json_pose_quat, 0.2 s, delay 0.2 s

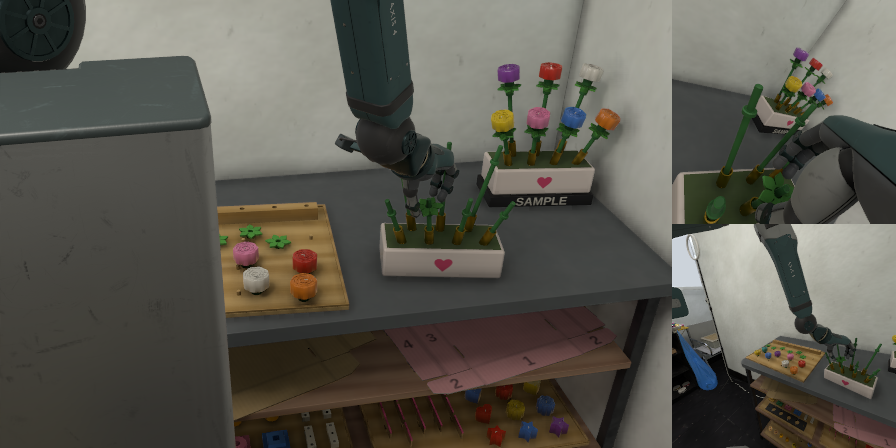R 457 -491 143, 23 -14 -96, 48 -85 23, 38, tips 15 20 124, 24 74 125, 7 74 126. Base. Camera -433 -96 669, 83 -23 -51, -26 -97 2
{"arm": {"position": [0.457, -0.491, 0.143], "rotation": [0.096, 0.957, 0.258, 0.093], "gripper": 0.038, "thumb": [0.015, 0.020, 0.124], "index": [0.024, 0.074, 0.125], "middle": [0.007, 0.074, 0.126]}, "base": [0.000, 0.000, 0.000]}

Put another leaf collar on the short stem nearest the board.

{"arm": {"position": [0.459, -0.458, 0.179], "rotation": [0.090, 0.953, 0.273, 0.096], "gripper": 0.043, "thumb": [0.015, 0.019, 0.124], "index": [0.024, 0.076, 0.125], "middle": [0.007, 0.075, 0.126]}}
